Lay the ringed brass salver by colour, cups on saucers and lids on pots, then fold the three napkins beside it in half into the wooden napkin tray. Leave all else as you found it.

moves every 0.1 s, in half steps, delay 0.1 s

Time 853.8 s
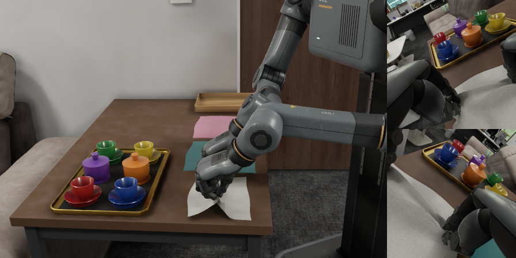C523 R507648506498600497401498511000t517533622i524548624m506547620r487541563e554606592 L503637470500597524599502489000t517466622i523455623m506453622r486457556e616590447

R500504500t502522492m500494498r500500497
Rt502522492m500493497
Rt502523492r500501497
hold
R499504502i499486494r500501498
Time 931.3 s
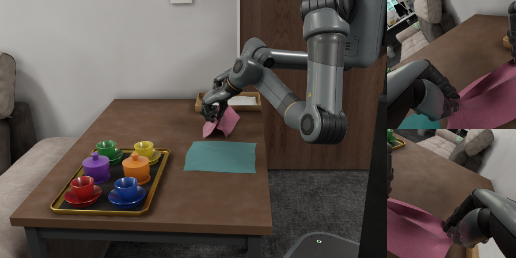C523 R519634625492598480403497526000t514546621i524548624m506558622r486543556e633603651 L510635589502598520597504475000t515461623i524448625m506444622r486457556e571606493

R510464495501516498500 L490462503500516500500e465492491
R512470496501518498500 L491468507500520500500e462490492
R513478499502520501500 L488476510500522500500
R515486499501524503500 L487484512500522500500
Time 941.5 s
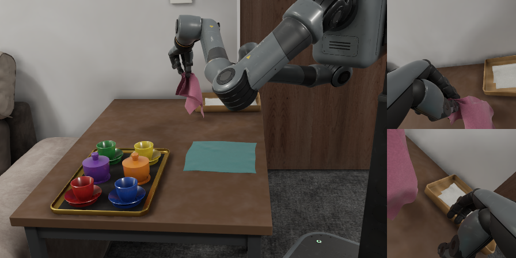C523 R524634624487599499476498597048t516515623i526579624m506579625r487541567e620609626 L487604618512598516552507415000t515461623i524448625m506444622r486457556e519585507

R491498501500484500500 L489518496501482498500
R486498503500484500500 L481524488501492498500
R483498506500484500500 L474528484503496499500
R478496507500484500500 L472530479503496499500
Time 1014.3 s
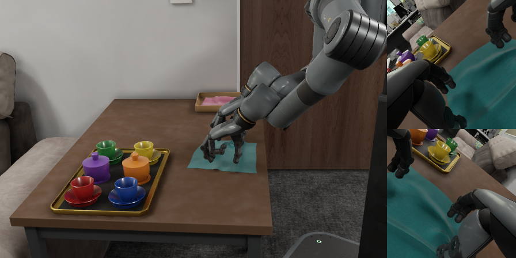C523 R521644566498600496401499514054t517511623i527582625m506582624r487540567e610605629 L512643528499600505595502470054t517489623i527418625m506418625r487460567e570546451

R500508500 L498508499
R500510500 L500510500
R500510500 L500510500
R500508500 L500508500e491500501
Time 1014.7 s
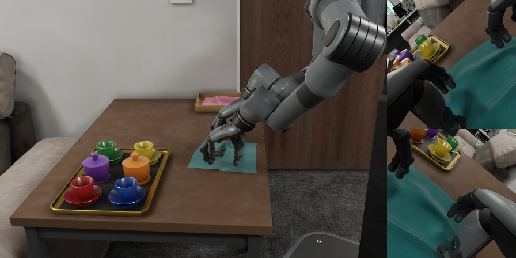C523 R521646566499600496401499514054t517511623i527582625m506582624r487540567e610605629 L512645528499600505595502469054t517489623i527418625m506418625r487460567e570548451

Le489494500
R500502500
hold
hold
R502502501 L502502501498502499500
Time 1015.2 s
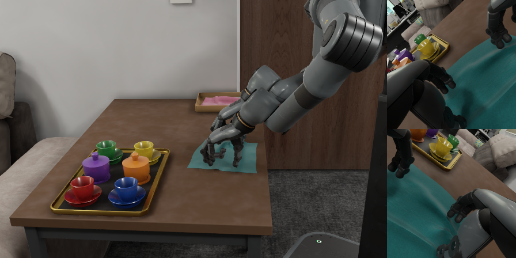C523 R521647566499600496401499514054t517511623i527582625m506582624r487540567e610605629 L512646528499600505595502469054t517489623i527418625m506418625r487460567e568547451

R502504501 L502506501
R502504501 L502506501
R500504500 L500504500501500498500
R500502500 L500502500
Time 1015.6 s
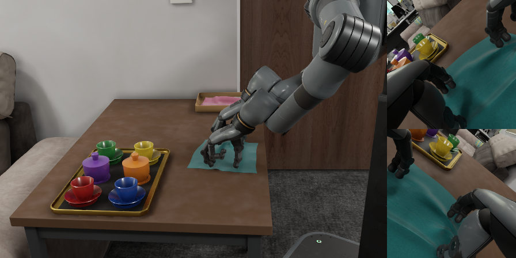C523 R521647566499600496401499514054t517511623i527582625m506582624r487540567e611605629 L513647528500600504595502469054t517489623i527418625m506418625r487460567e568548451

hold
hold
R500502500 L501502503
R500504500 L502504501
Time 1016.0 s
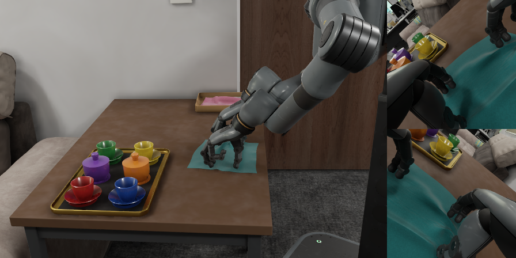C523 R521648566499600496401499514054t517511623i527582625m506582624r487540567e611605629 L513647528501600504595501469054t517489623i527418625m506418625r487460567e567548451

R500508500 L500506500
R500510500 L500508500
hold
L501506498t500499500
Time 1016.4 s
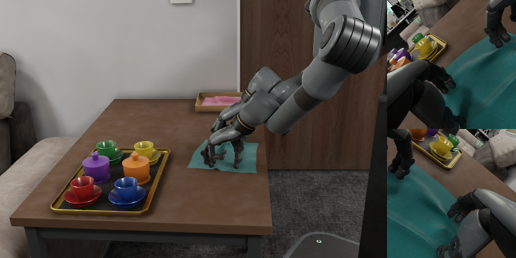C523 R521648566498600495401499514054t517511623i527582625m506582624r487540567e610605628 L513647528500600504595501469054t517489623i527418625m506418624r487460567e567549452

R500508500t500500501
Rm500501501
Lt500499501
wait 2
R500510500502502501500t500504500i500495500m500495500 Lt500495500i500505500m500505500
R500508500
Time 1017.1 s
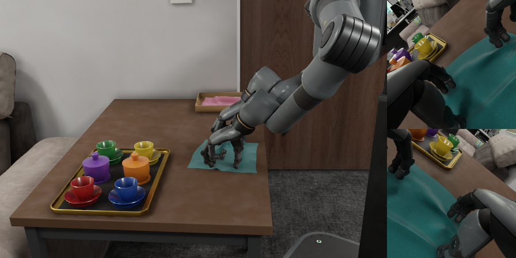C523 R521648566499600496401499514054t517512624i527582625m506582625r487540567e610605628 L513647528501600504595501468054t516488624i527418625m506418624r487460567e567548451

Ri500495500m500495500
Rt501504500i500495500m500495500 L498504499i500505500m500505500
Ri500495500m500495500 L498506499i500505500m500505500
Ri500495500m500495500 Li500505500m500505500
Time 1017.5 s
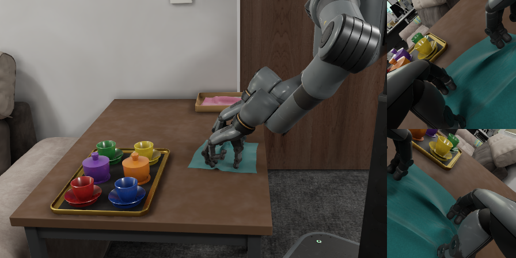C523 R521648566498600496401499515048t516512624i526576625m506578625r487540567e610605628 L513647528501600504595501468048t516488624i526423625m506421624r487460567e567548451

Rt501505500i500495500m500494500 Lt501500500i499505500m500505500
Ri500495500m500494500 Li499505500m500505500
Rt501506500i500495500m500494500 Li499505500m500505500
R502508501i500495500m500494500 L503506497i499506500m500505500
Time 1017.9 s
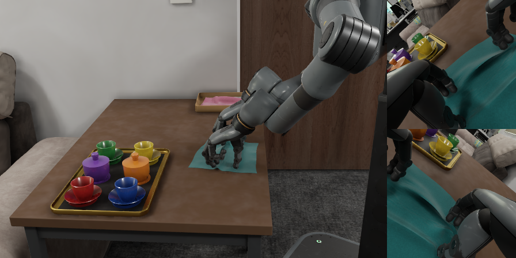C523 R521648566498600496401499515043t516512624i526570625m506574625r487540567e610605628 L513647528500600504595501468044t516488624i526430625m506425625r487460567e567548452

R504508501i500495500m500499499 Li499506500m500505500
R506508500t501507499i500495500 L508506497i499506500m500501500
R506508500i499495500 L510506497i499506500
R506506500t501507500i499495500 L510506497i499506500
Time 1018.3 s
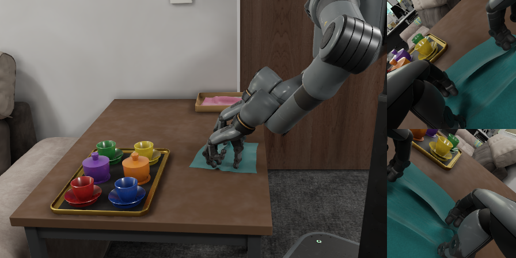C523 R522648566498600496401499515036t516515624i525565625m506571624r487540567e611606628 L513647528500600504595502468040t516488624i525437625m506426625r487460567e568549451

R504506500i499494500 L510506497i499506500
R504506500t501506500i499494499 L510508497i499506500m500501500
R506508500t501507500i499493500 L510508497i499507500
R507508498t501507500i499493500 L510506497i499507500
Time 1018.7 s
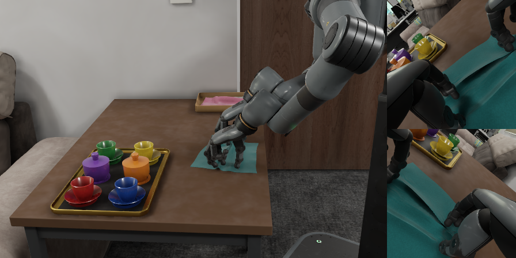C523 R523648566498600496401499515030t516520624i525559625m506572624r487540567e612606628 L514647528500600504595502468035t516486624i524444625m506424625r487460567e569549451

Rt501507500 L510506497t500497500i499506499m500502500
R504508500t501507500i500495499 Lt501488499i500505498m500506499r500500499
R506508500501500498500t501507499i500497498 L505508498t501479496i499507496m500511497r500500497
R504510500t501508499 Lt502474494i499511495m500515496
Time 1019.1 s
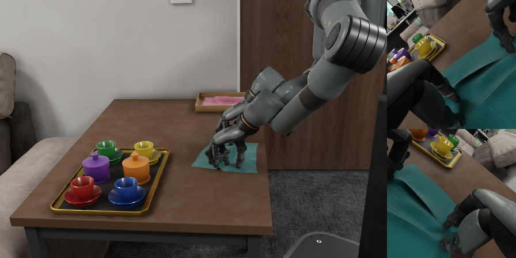C523 R523648565498600496401499515023t516525624i524556626m506572624r487540567e612606628 L515647528500600504595502468030t517483624i524451624m506422625r487460567e570549451

L501506496t502477494i499509496m500513496r500500497
Rt501505499i500497499m500499500 Li499507497m500508498r500500497
R499508502t502513497i499493498m500495499r500500498 Lt502488497m500506500r500500497
Rt503522493i499489496m500491497r500500497 Lt502488496m500504500r500500497
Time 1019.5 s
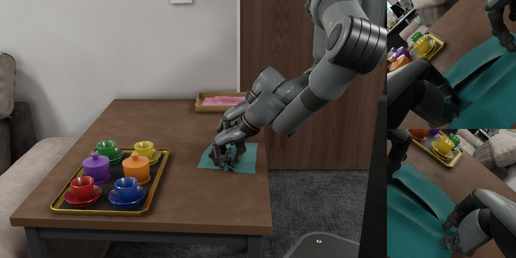C523 R524648565499600496401499515019t516528624i524554624m506572624r487540567e612606628 L516648527500600504595501468002t517465621i523456622m506437621r487460563e571549451

Rt503524492i499488496m500490497 Lt502486496m500504500r500500497
Rm500492498r500500497 Lm500504499
Rt503514495i499489496r500500497 Lt503486495i499509496m500504499r500499498
Ri499489496m500495499 Lt503486495r500499498
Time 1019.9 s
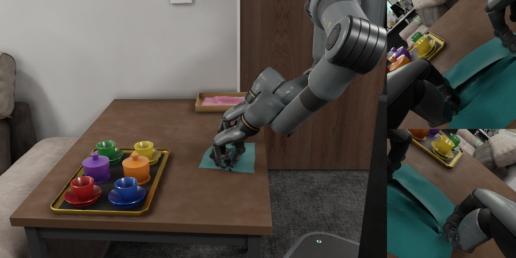C523 R524648565498600496401499515000t517541620i524549624m506564622r487540564e612606628 L516648527501600505595501469000t516464621i523455623m506442621r487460559e570549451

Rt503514495i499488496m500494498r500500497 Lm500502500
Lt503486495m500502500r500499499
Rt503515494i499488495m500493498r500500497 Lt503485495
Rt503516494i499487495r500501497 Lr500499499
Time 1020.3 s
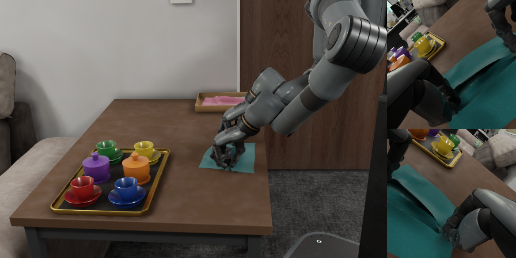C523 R524648565498600496401499515000t516541621i524548624m506563623r487541560e612606628 L516648527501600505595501469000t516463621i523455623m506445621r487459557e570549451

Rm500494498 Lr500499499
Rt504516494m500494498 Lm500502500r500499499
Rt505517494r500501499
Lm500502499
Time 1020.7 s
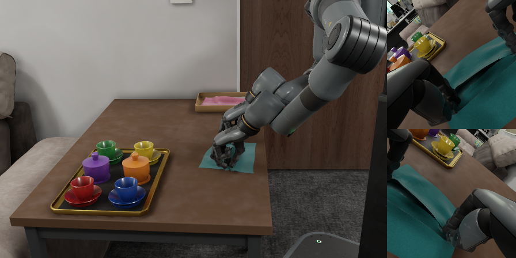C523 R524648565498600496401499515000t514542621i523547624m506560622r487541557e612606628 L516648527500600505595501469000t515462621i523455623m506445621r486458556e570549451

Rm500494498r500501499
Rt505517493 Lt504485495
R501504503 L499500502
hold
hold
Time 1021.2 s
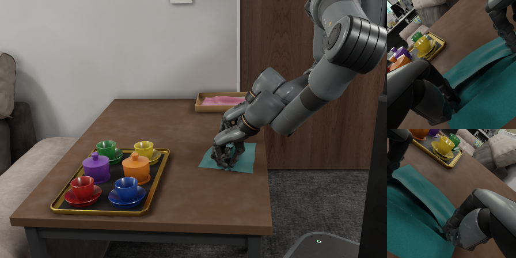C523 R524648565498600496401499515000t514542621i523547624m506559622r486543556e612606628 L516648527501600504595501469000t515462621i523454623m506447620r486457556e570548451

R501502503 L500500500m500501500
R501500503498500499500 L500498500
R501500503 L499496502502500501500
R500496500497500501500 L499494502504500500500
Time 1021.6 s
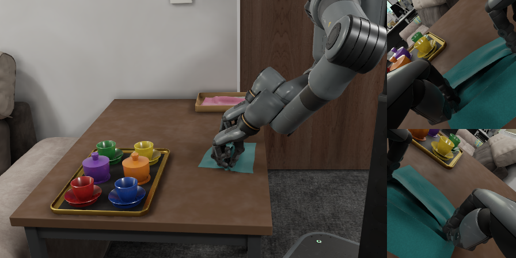C523 R524648565498600495401499514000t513543621i523547624m506558622r486543556e613606628 L516647527500600505595501469000t516461621i523454624m506447620r486457556e570548451

R500490500495500502500 L501490503505500498500
R501486498493500502500 L501486503505500498500
R499484497493500502500 L501484503506500500500
R499482497493498502500 L501484503506500500500e527498497
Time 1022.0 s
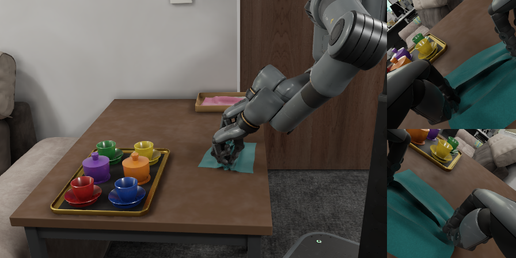C523 R524646565498600492401499515000t513543621i523547624m506557622r486543556e614607629 L516645528502600509595501469000t515461621i523453624m506448620r486457556e572547451

R501482498493498502500 L502484501507498498500t501502502i500499500m500495504r500502511e563526503
R500490500 Lt501500502i500498500m500497504e559530503
Li500496501m500499504
Lt501496501m500503502r500500503
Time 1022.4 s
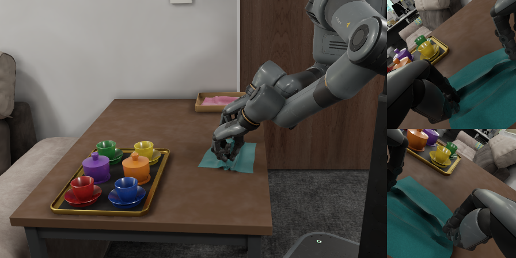C523 R524643564497599488401498514000t513543621i523547624m506557622r486543556e614607630 L516642528502599513595502469000t516463623i524451624m506444624r487460566e581550451

Lt501496500m500504500
Lt501497499i500502499m500502499
Lt502488496i499507498m500506497r500500498
Lt502485494i499508496m500507496r500500497
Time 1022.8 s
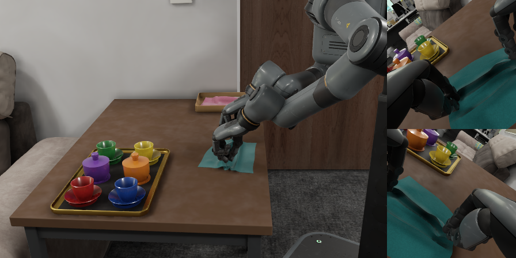C523 R524643564497599488401499514000t513543621i523546624m506557622r486543556e614607630 L516642528502599512595502469000t516460623i524449625m506448624r487459567e582550451

Lt501494498i500504498m500503499
Lt501498500i500502499m500499500r500500497
Lt501499500i500501500r500500497
Lr500500497
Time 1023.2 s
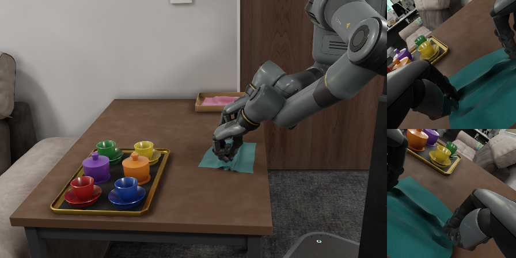C523 R524643564497599488401498514000t513543621i523546624m506557622r486543556e614607630 L516642528502599512595502470000t516459623i524448625m506449624r487459563e582550451

Li500502499m500501500r500499498
hold
hold
hold
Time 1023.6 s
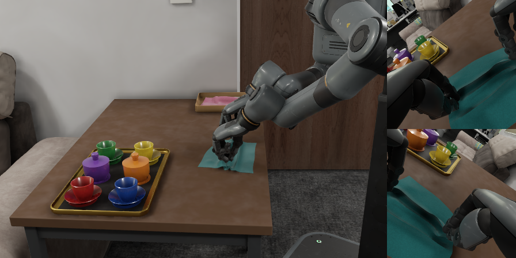C523 R524643564497599488401498514000t513543621i523546624m506557622r486543556e614607630 L516642528502599512595502470000t516459623i524448625m506449624r487459561e582550451

hold
Rt506516493 Li500503499
Rm500497499
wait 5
L500494500e514508503
L499488502t501504500i500496500m500494500r500501502e528514504
L499488502497500501500t501514501i501489501m500485501r500501504e522512504
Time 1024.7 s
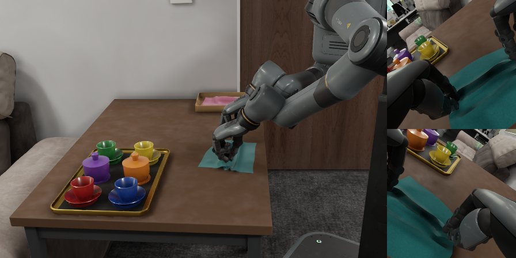C523 R524643564497599488401499514000t513544621i523547624m506556622r486543556e614607630 L516642528502599512595502470000t516459623i524448625m506449624r487458561e583550451

L499490502496500500500t501521501i502480501m500478501r500501505
L499494504496500500500t500519500i502484500m500482500r500500504
L497496503495500502500i501487499
L499498504495498502500r500500501
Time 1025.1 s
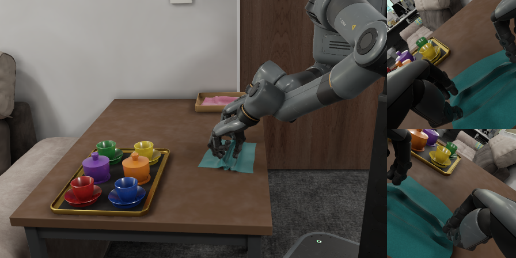C523 R524643564497599488401498514000t513544621i523547624m506556622r486543556e614607630 L516640529502599510595502470029t517477624i525432625m506429625r487460566e585552451

L499500502496498500500m500499500
L499502504496500500500
L497504503
L497506501
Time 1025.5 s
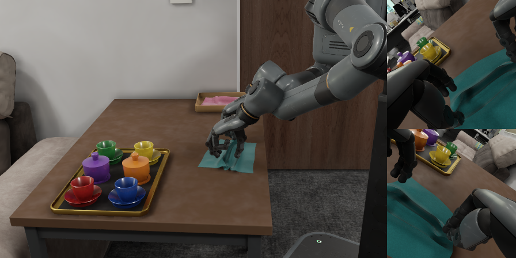C523 R524643564497599488401498514000t513544621i523547624m506556622r486543556e614607630 L515640529501600506595501470039t517481623i526426625m506425624r487460566e583553452

L500508500
L502512501
L500514500
L500516500
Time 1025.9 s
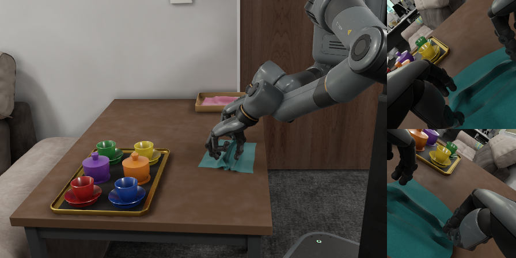C523 R524643564497599488401498514000t513544621i523547624m506556622r486543556e614607630 L515642529501600506595501470039t517482623i526425625m506425624r487460566e583555452

L500518500
L500516500
L500512500
L500510500
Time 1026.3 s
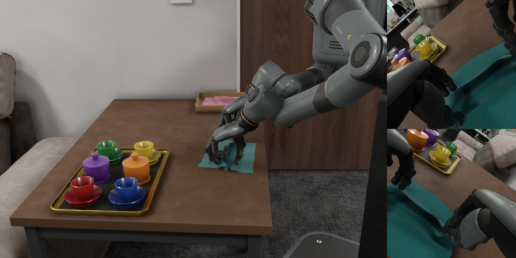C523 R524643564497599488401498514000t513544621i523547624m506556622r486543556e614607630 L515646529500600506595501470039t517482623i526425625m506425624r487460566e583558453

L500508500
hold
hold
hold
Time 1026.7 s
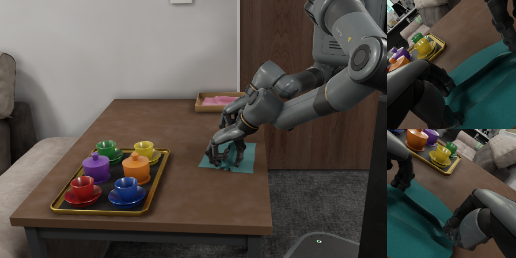C523 R524643564497599488401498514000t513544621i523547624m506556622r486543556e614607630 L515647529500600506595501470040t517482623i526425625m506426624r487460566e584559453

hold
L500502500
L500504500
L500504500
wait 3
Lt500499500
Lm500499501
Lt501499501
hold
L500504500498498499500t500495500i500504500m500505500
Lt500494500
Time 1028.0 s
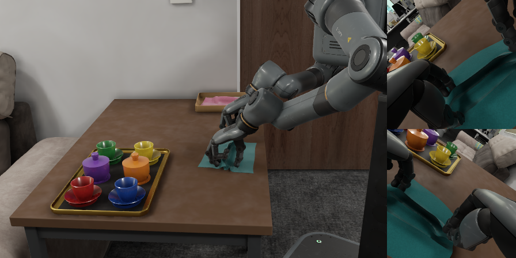C523 R524643564497599488401498514000t513544621i523547624m506556622r486543556e614607630 L515647529501600506595501470039t517481624i526426625m506426625r487460566e584559453

Li500504500
Lt500494500i500504500m500505500
L501504498t501493499i500504500m500505500
Lt501493499i500504500m500505500
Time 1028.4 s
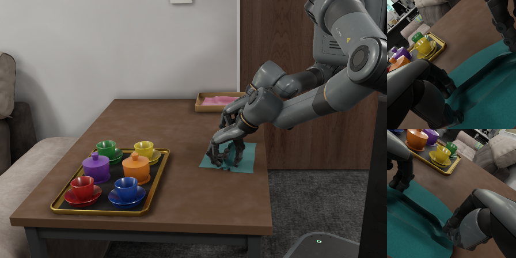C523 R524643564497599488401498514000t513544621i523547624m506556622r486543556e614607630 L515647530501600505596501471031t516479624i526431625m506431625r487460566e583559453

Lt501493499i500505500m500505500
L501502498i500505500m500505500
Lt500497500i500505500m500505500
L503504499t500497500i500505500m500506500
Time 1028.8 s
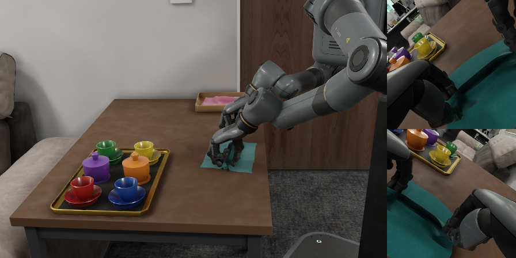C523 R524643565497599488401499514000t513544621i523547624m506556622r486543556e614607630 L515647530501600505596501471020t517472623i525436625m506436625r487460566e583559453

Lt500497500i500505500m500506500
Lt500496500i500505500m500501500
Lt500496500i499506500
Lt500496500i499506500
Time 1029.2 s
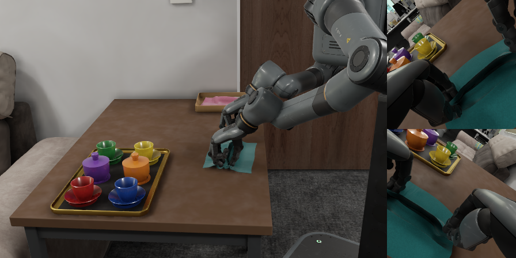C523 R524643564497599488401498514000t513544621i523547624m506556622r486543556e614607630 L515647530500600505596501471013t517469623i525441625m506439625r487460566e583560453

Lt500496500i499506500
Lt500496500i499507499
Rm500498499 Lt500495500i499508499
Lt500494500
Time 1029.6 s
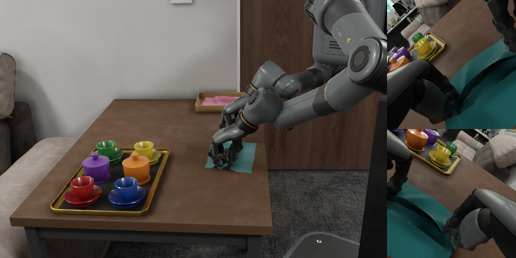C523 R524643564497599488401498514000t513544621i523546624m506556621r486543556e614607630 L515647530500600505596501471007t517466624i524447625m506438625r487460566e583560453

Lt500494500
Lt500494498i500504499m500503499
Ri499493496 Lt501484494i499509496m500508497r500500498
Lt503475490i499513494m500512495r500500497
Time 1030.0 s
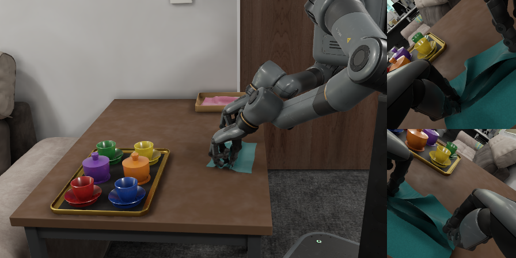C523 R524643564497599488401498514000t513544621i523546624m506555621r486543556e614607630 L515647530501600505596501471004t517465625i524450625m506439624r487460566e583559453

Rt506513495i500494496m500499499r500501499 Lt503473489i499515493m500511495
Rt504504499i500497498m500503501r500501498 Lr500500497
Rt503495501i500501500m500506502r500501498 Lm500507497r500500497
Rt502491503i500503501m500504503r500498505
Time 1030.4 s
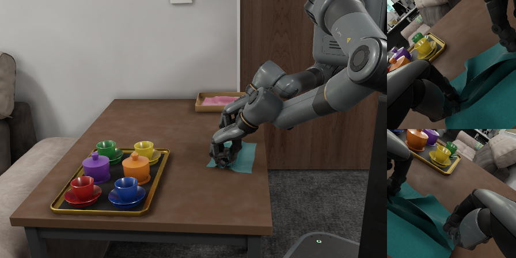C523 R524643564497599488401498514000t514545620i524550624m506558622r486543555e614607630 L515647530501600505596501471000t517464624i524449625m506445622r487460563e583559453

Rt502495502m500499502r501497512 Lr500500497
Rt501497502
Rm500496500 Lr500499497
Rt501501500m500495500
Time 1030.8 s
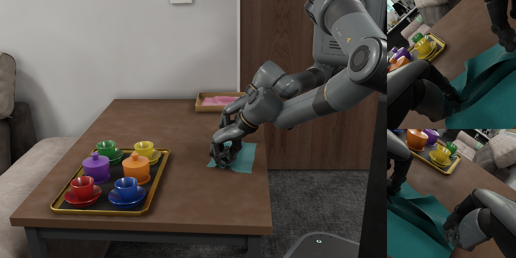C523 R524643564497599488401498514000t515539623i524553625m506558624r487540566e614607630 L515647530501600505596501471000t517464624i524449625m506445623r487459560e583560453

Rt501502500i500499500 Lr500499498
Rt501503500m500495500 Lr500499498
Rt501503501m500496500
Rt501504499i500496499m500498499 Lr500499499
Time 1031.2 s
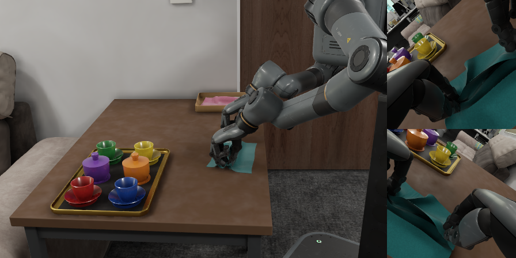C523 R524643564497599488401498514000t516540623i524553625m506553624r487540567e614607630 L515647530501600505596501471000t517464624i524449625m506445623r487458557e583560453

Rt502513495i499491497m500494497r500500497
Rt502513495i499492497m500494497
Rt501505498i500496498m500498499r500500497
Rt501502500i500498499m500499500r500500497
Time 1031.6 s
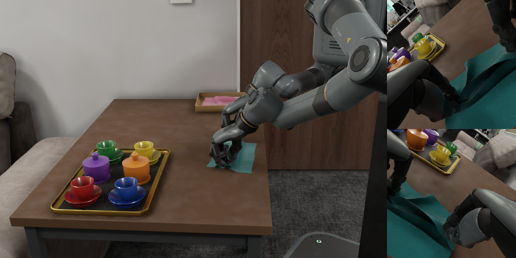C523 R524643564497599488401498514000t516542623i524552625m506550623r487540564e614607630 L515647530501600505596501471000t517464624i524449625m506445623r486457556e583560453

Rt501501499m500500501r500500497
Rm500499500
Rr500501498
Rr500501499
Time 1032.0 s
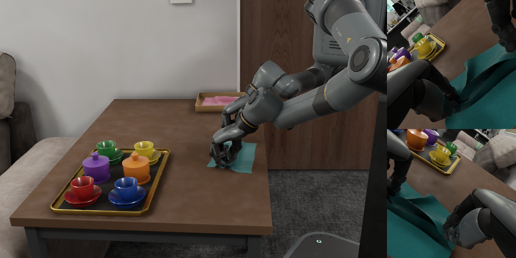C523 R524643564497599488401498514000t516541623i524552625m506551624r487541561e614607630 L515647530501600505596501471000t516464624i524449625m506445623r486457556e583560453

hold
Rr500500501
hold
R496500500t501503500m500500499
R490498503497500497500t501501500i500500499m500502500r500499502
R481498504497502492500t500498501i500504500m500505501r500499504
R473498505495502490500t500496501i500505500m500505501r500499505
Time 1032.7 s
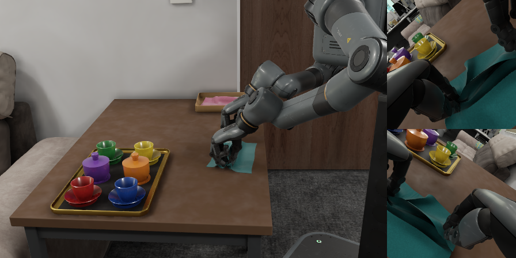C523 R523643565498599487401500514000t516541623i524552625m506551624r487541562e614607630 L515647530500600505596501471000t516464624i524449625m506445623r486457556e583560453

R468500505495502490500
R470504506497502492500m500502500
R479508505496502494500t500499500
R490516503
